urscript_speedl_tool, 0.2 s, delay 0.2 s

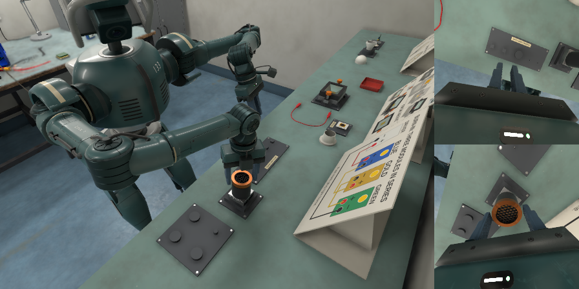R 53 564 494, 0 100 0, 98 0 19, 67. L 122 512 743, 29 94 -17, -52 0 -85, 18. Base. Camera 671, -2 66 75, 100 3 0

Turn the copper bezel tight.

speedl(in_tool([0.001, 0.005, 0.000, 0.00, 0.01, -2.10]), a=5) # right
rq_move(100) # right
speedl(in_tool([0.000, 0.000, 0.000, 0.00, 0.00, 0.00]), a=5) # left
rq_move(212) # left
set_base([0.000, 0.000, 0.00])
